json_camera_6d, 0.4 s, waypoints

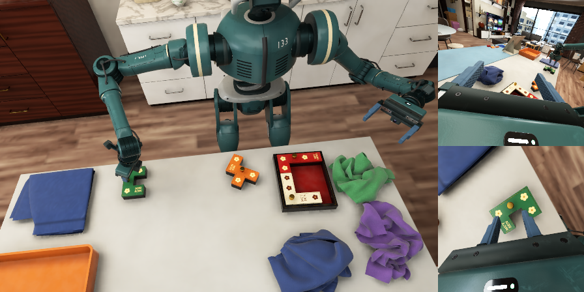R -346 104 1080, -27 48 83, 27 -80 54, 46. L 509 -56 869, -77 58 -27, -63 -60 50, 110. Base. Camera 1785, -6 -58 -81
{"right": {"position": [-0.346, 0.104, 1.080], "rotation": [-0.926, -0.367, -0.085, 0.265, -0.796, 0.544], "gripper": 0.046}, "left": {"position": [0.509, -0.056, 0.869], "rotation": [-0.129, -0.550, -0.825, -0.626, -0.600, 0.498], "gripper": 0.110}, "base": [0.000, 0.000, 0.000]}

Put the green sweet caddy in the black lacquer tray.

{"right": {"position": [-0.368, 0.133, 1.132], "rotation": [-0.898, -0.438, -0.037, 0.356, -0.775, 0.522], "gripper": 0.046}, "left": {"position": [0.509, -0.056, 0.869], "rotation": [-0.129, -0.550, -0.825, -0.626, -0.600, 0.498], "gripper": 0.110}, "base": [0.000, 0.000, 0.000]}
